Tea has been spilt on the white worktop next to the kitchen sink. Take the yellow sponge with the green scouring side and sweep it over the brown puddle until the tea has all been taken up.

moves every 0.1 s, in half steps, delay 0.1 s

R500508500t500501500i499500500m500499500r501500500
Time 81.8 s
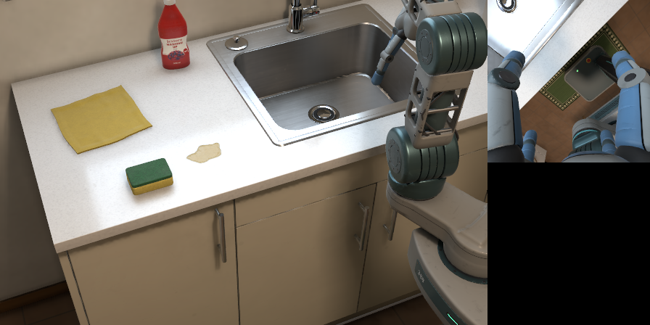C542 R586713561500600500538500408161t500407658i593500658m500593658r407500658e582658498

R486510500500496500500t500512500i488500500m500488500r512500500e519502494
R461514500500488500500e549506485
R448516498500484500500t500511499i489500499m500489499r511500499e567508483
R445516496500484500500t500511499i490500499m500490499r510500499e574512490
R445512496501484503500t500512500i489500500m500489500r511500500e573510496
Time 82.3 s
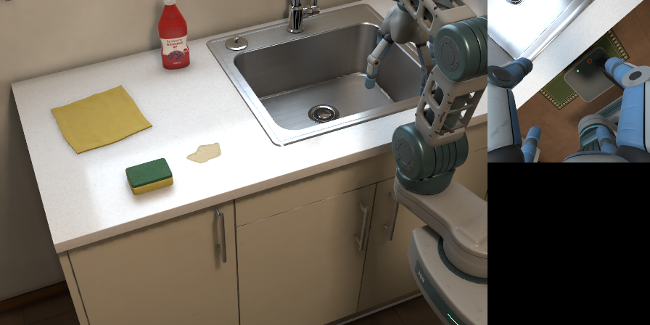C542 R578715561501600500546499411141t500420657i580500658m500580658r420500658e590659496

R443510495501482503500t500506500i489500500m500489500r511500500e546506497
R427510489501476503500t500508501i487500501m500487501r513500501e495500497
R408506483501472503500t500504500i497500500m500497500r503500500e455494496
R395514484501468503500t500510500i487500500m500487500r513500500e435494497
R397522488501468503500t500500499i501500499m500501499r499500499e437492503
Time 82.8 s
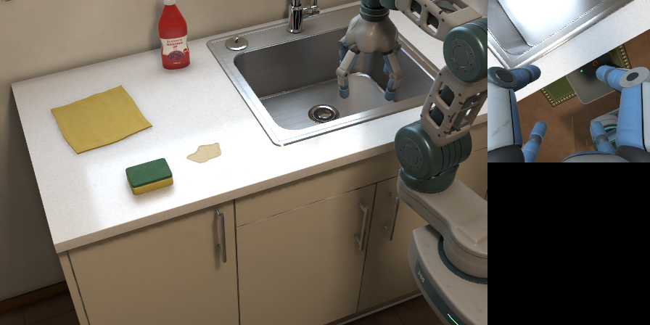C542 R558719558501600500564499423114t500433658i567500658m500566658r434500658e594659496

R400524487501468503500t500498500
R399524485502468501500
R399524482502468501500i503500500m500503500r497500500
R397524481501468503500
R398522479501468503500
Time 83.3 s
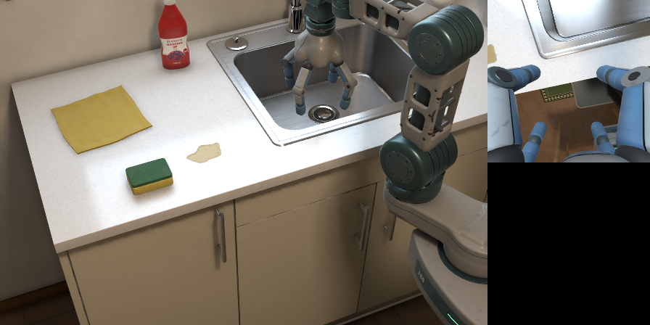C542 R531724554501600500583499445116t500432658i567500657m500567657r433500657e580658500

R399522477501468503500
R399524477502466504500
R400524476502466504500
R400522476501468506500e446512519
R401522474503468507500e445516516
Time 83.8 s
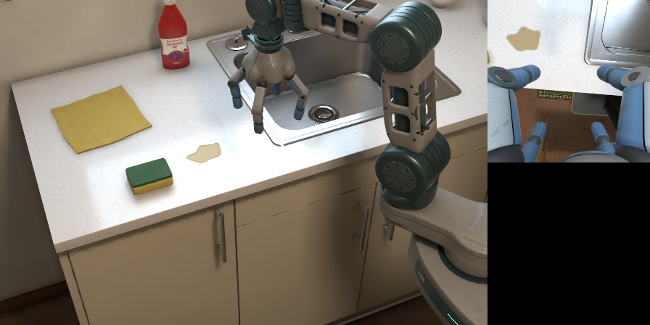C542 R504730548499600501596501473116t500432658i568500657m500568657r432500657e564659505

R401524474503468507500e443518509
R401524471503468507500e438520506
R402524470504466505500e437524503
R402524470505466506500
R402522470505468506500
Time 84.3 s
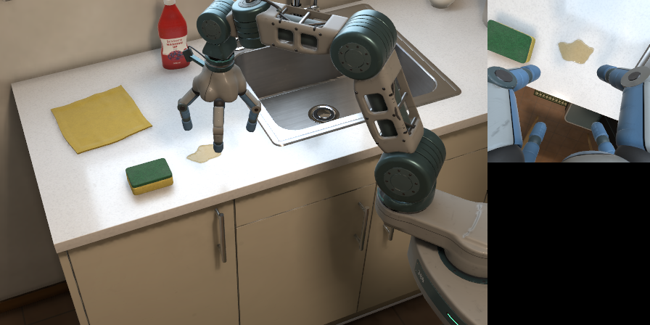C542 R477735540495600502600505503116t500432658i568500657m500568657r432500657e547665508

R400522469504468505500
R402526470504468505500
R404530474505470503500
R417534480503474502500
R431540487503482502500
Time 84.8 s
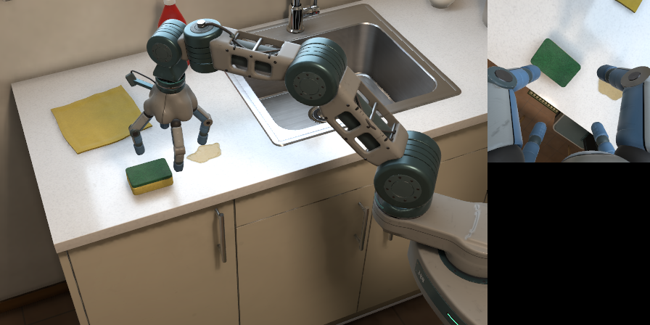C542 R451741532491600503595507532116t500432658i568500657m500568657r432500657e527678507

R453538497501490503500
R470532501501494503500
R487520505
R496510502
hold
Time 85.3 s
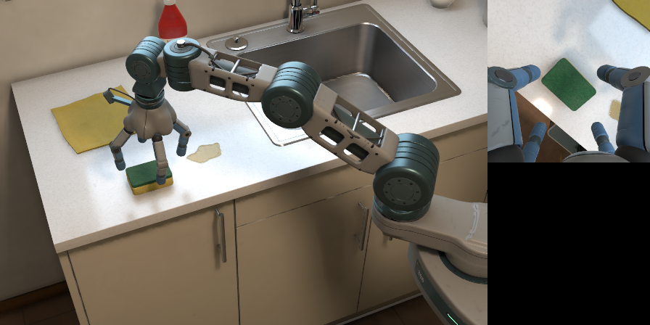C542 R442749531490599503592508539116t500432658i568500657m500568657r432500657e517691507

hold
hold
hold
hold
hold
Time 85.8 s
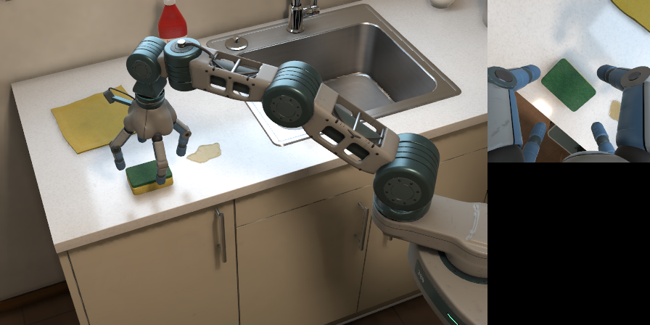C542 R442749531490599503592508539116t500432658i568500657m500568657r432500657e517690507

R497514501t500502500i496500500m500496500r504500500
R493526503501502498500t500511500i483500500m500483500r517500500
R488540507t500505500i492500500m500492500r508500500
R487546505t500499500i502500500m500502500r498500500
R491544506
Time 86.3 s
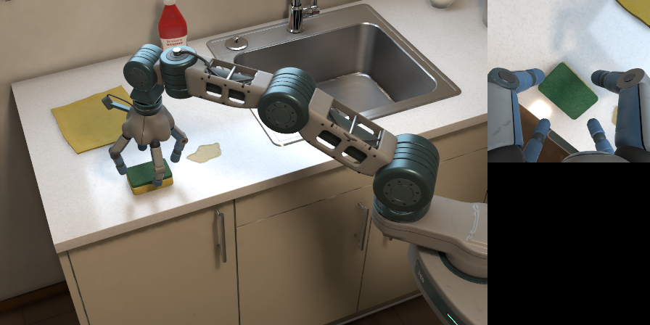C542 R440753532491599504592507538099t500440658i557500658m500557658r443500658e515694507

R496540502
R497532501
R497522501
R500512500
hold
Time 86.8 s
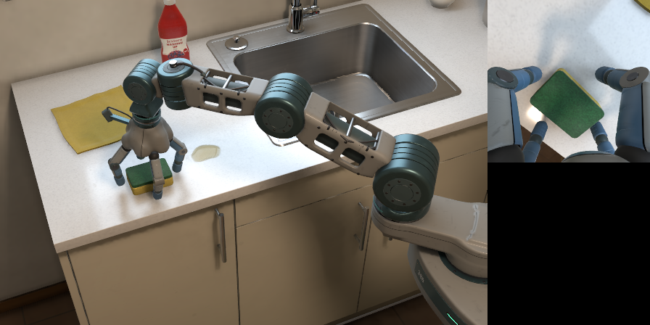C542 R439763533491599504592507538111t500435658i564500658m500564658r436500658e513697508

hold
hold
R500502500497500501500t500505500i494500500m500494500r506500500
R497500501t500511500i488500500m500488500r512500500
Rt500512500i488500500m500488500r512500500
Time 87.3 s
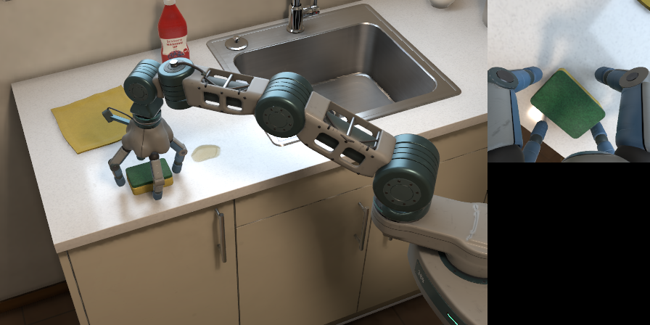C542 R439763533490599503592508538106t500438658i562500658m500562658r438500658e514697508

Rt500512500i488500500m500488500r512500500
Rt500512500i488500500m500488500r512500500
R502500501t500512500i488500500m500488500r512500500
R502488501t500513500i488500500m500488500r512500500
R507476504t500504499i496500499m500494499r504500499
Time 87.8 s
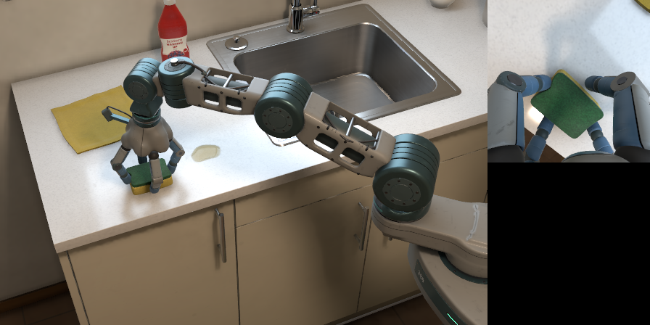C542 R439762533490599503592508538077t500453658i544500658m500549658r456500658e513698508

R518466517t500510497i489500497m500485496r512500497
R530466530t500515495i482500494m500477493r520500493
R545484545t500516495i481500494m500476493r521500493
R550508551t500512497r516500495
R539528539t500510498i488500496m500482495r513500496e531472526
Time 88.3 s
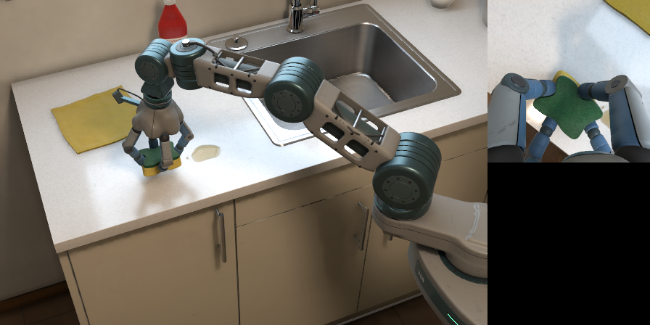C542 R446756541490599503592508538057t500463656i531500655m500539656r468500655e518691511

R523538523t500510498r512500496e518488520
R510536510i489500496m500484495r512500496
R503528502t500510497m500484495r512500496
Ri489500496r512500496
Ri490500497m500485496
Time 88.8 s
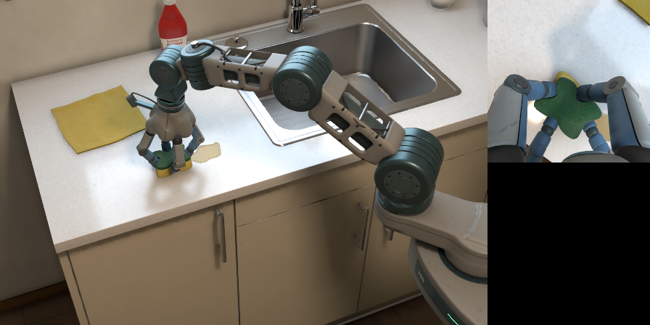C542 R450763545490599503592508538050t500466656i527500654m500535656r471500655e522688516

R500506500t500508498i492500498m500487497r510500497
Rt500507498i494500498m500488497r508500497
Rt500506499i495500499m500490497r507500498
R502504501t500503500i499500500m500494498r503500499
R512504508t500502500i501500501m500496499r501500500
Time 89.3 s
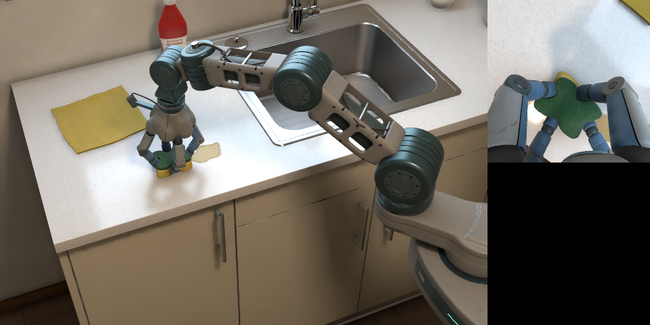C542 R450763545490599503592508538052t500465656i528500655m500536657r470500656e522688516

R523506516i501500501m500496500r500500501
R534506525t500503499i501500500m500496499r501500500
R541506533t500506499i497500499m500492498r505500499
R544506535i495500498m500490497
R545506533501500498500t500510498i490500497m500485496r512500496
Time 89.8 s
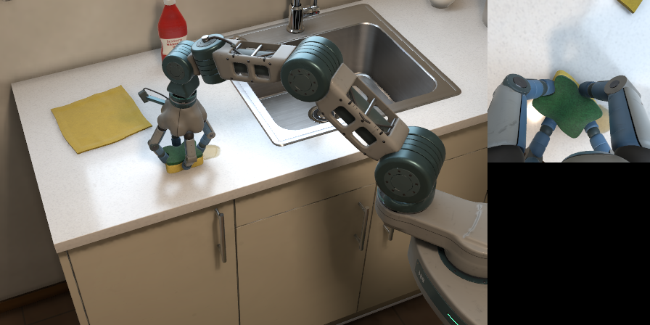C542 R457763551490599503592508538060t500462658i533500657m500541658r466500657e526684518

R544506532t500511497i489500496m500484495r513500495
R544506535t500510497i491500497m500486496r511500496
R544506535t500507498i495500498m500490497r507500498
R544506532t500505499i498500500m500493498r504500499
R544506518t500503499i499500500m500495499r502500500
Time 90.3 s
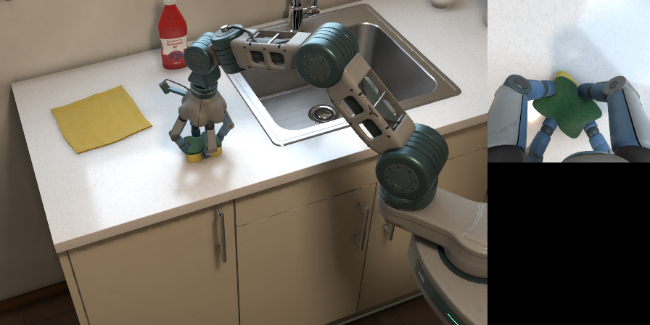C542 R468763559490599504592508539055t500464657i531500656m500538657r468500656e533679521

R539508500i500500501m500496499r502500499
R515508481t500503499r501500500
R488506468t500506499i496500499m500492498r505500499
R467506460t500510498i490500497m500486497r510500497
R457506461t500513497i485500495m500481495r515500495
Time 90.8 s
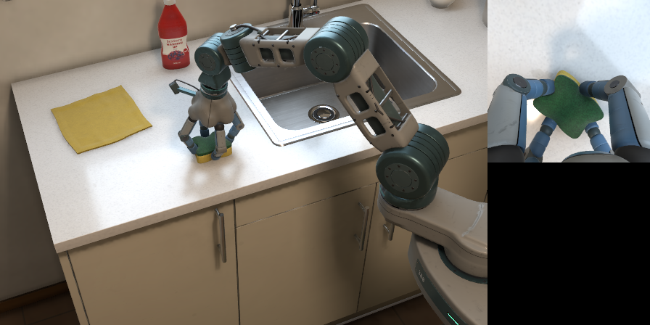C542 R472763558490599504592508538061t500461658i534500658m500542658r466500657e537675520

R457504464t500511497i487500496m500483495r513500496
R456504465t500507498i492500498m500487497r508500498
R456502465t500505499i496500499m500491498r505500499
R456504465t500503499i498500499m500493498r503500499
R458504466i499500499m500493498r502500499
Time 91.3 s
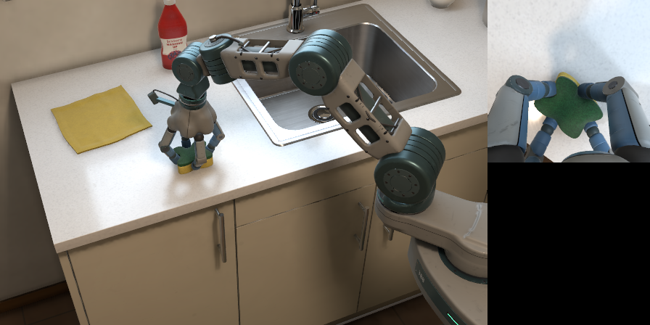C542 R460763548490599504592508538055t500465657i531500657m500539658r469500657e530679516

R459504465t500503499m500493498r502500499
R463504470i498500500m500493499
R472504476t500503499i498500500m500493499r503500499
R483504486m500493499r503500500
hold
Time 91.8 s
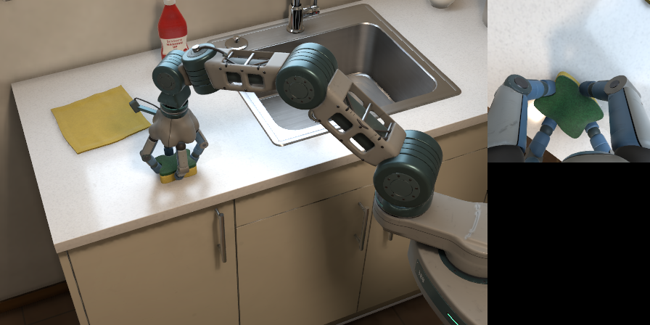C542 R452763541490599504592507538061t500462658i534500657m500542659r466500658e523684512

Rr503500499
Rm500492498
R498502499i498500499
R498492499i497500499
R495478497t500506499i494500499m500489498r507500499
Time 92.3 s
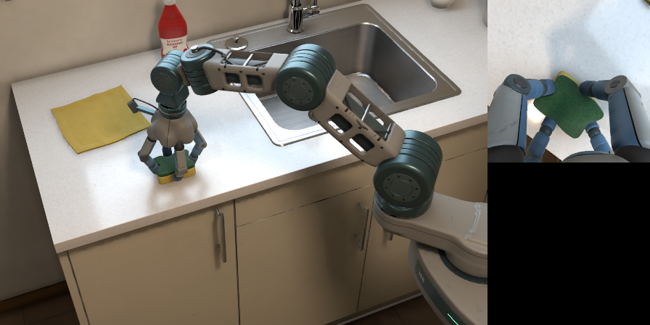C542 R451763540490599504592507538063t500462658i535500658m500543659r464500658e523684511

R483464489499502502500t500509498i491500497m500486496r510500497
R471460483i490500497m500485496r511500497
R453480473500500500500t500507498i493500498m500487497r508500497
R443506466t500505499i496500499m500490498r506500498
R454530471i497500499m500492498r504500499
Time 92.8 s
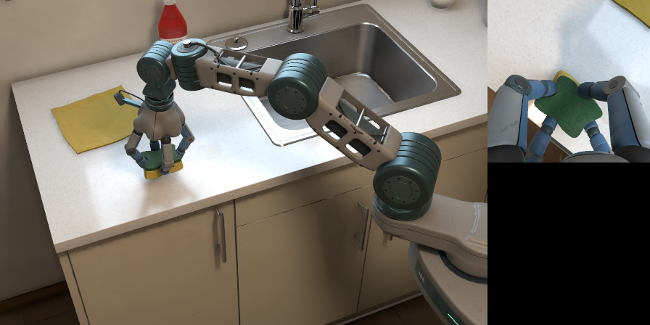C542 R444755536490599503592508538058t500463658i532500657m500541658r467500658e519688510

R474540485t500504499i498500499r503500499
R489536495m500493498
R495526497t500504499i498500500r503500499
R499514497m500493499
hold
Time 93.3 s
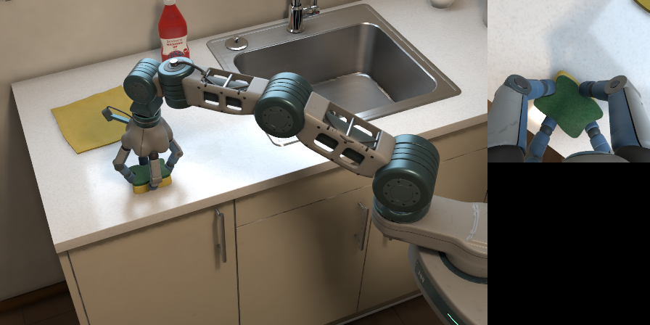C542 R438762533490599503592508538061t500462658i534500657m500542658r465500658e513697508

R500506500t500504499i497500499
Rm500492498
Rr503500499
Rt500504499i498500499m500492498
Rt500493501i509500502m500503500r492500501
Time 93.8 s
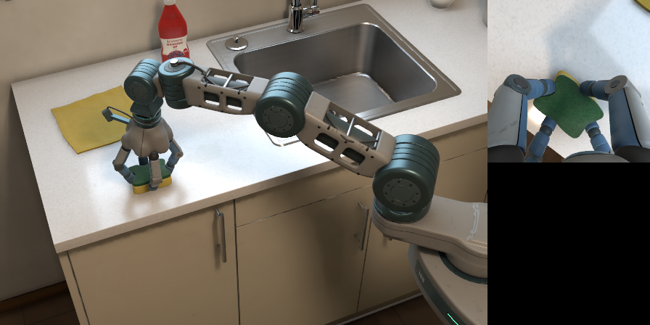C542 R438763533490599503592508538063t500461658i535500658m500544659r464500658e513697508

R501502498t500473502i530500503m500522501r471500502
Rt500462499i542500500m500534499r459500500
R500500500t500466497i536500498m500532497r464500498
R502492501501500498500t500481497m500520497
R503482499t500494499
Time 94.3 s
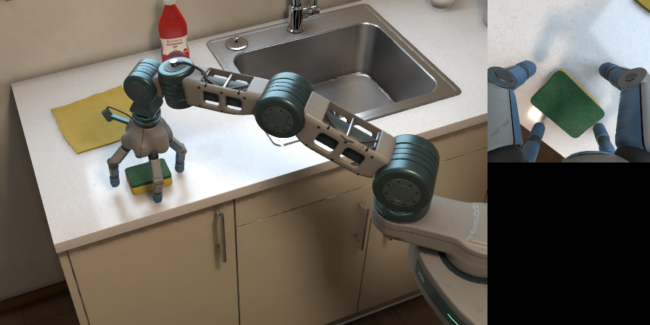C542 R438762533490599503592508538137t500421658i575500659m500577658r425500659e513697508

R507464497m500502500
R513446495t500501500
R527430492
R539420488
R547414484
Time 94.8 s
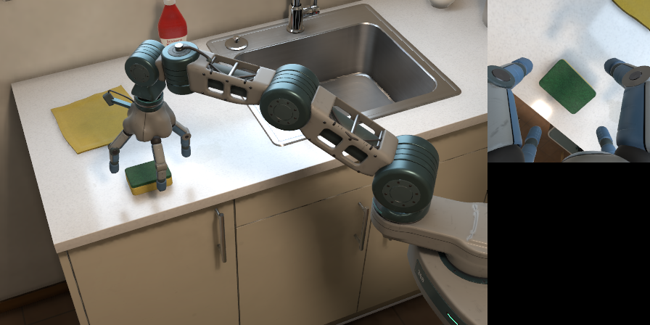C542 R442748531490599504592508538143t500419657i580500658m500581658r420500657e516691506

R548418482
R539436485498500499500
R530456491
R517478497
hold
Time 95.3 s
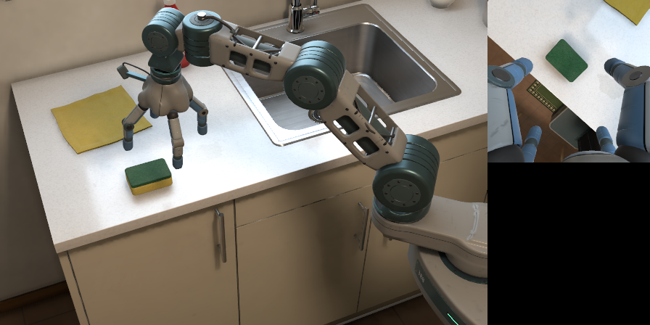C542 R452731528490599503592508538143t500419657i580500658m500581658r419500657e526677503

hold
hold
hold
hold
hold
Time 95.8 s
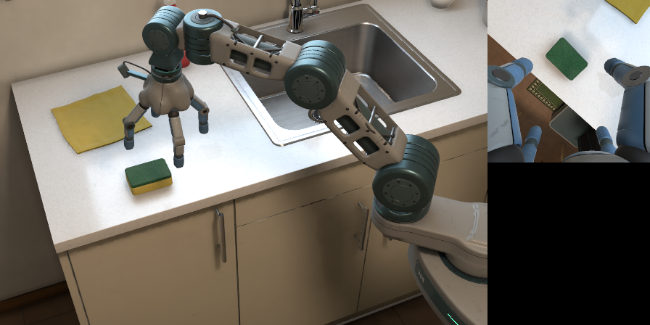C542 R453730528490599503592508538143t500419657i580500658m500581658r419500657e526677503

hold
hold
hold
hold
hold
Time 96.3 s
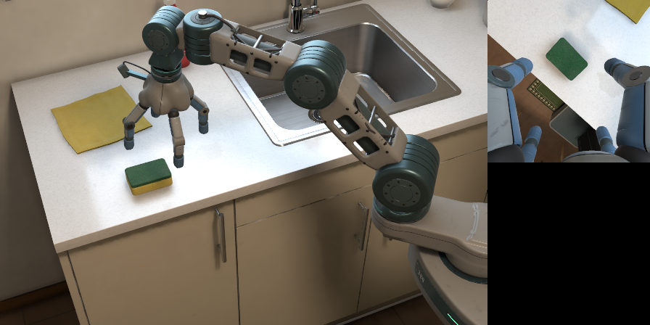C542 R452731528490599503592508538143t500419657i580500658m500581658r419500657e526677503

hold
hold
hold
hold
hold
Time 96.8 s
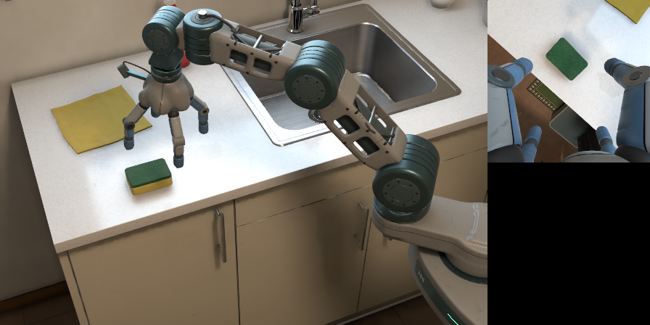C542 R452731528490599503592508538143t500419657i580500658m500581658r419500657e526677503

done
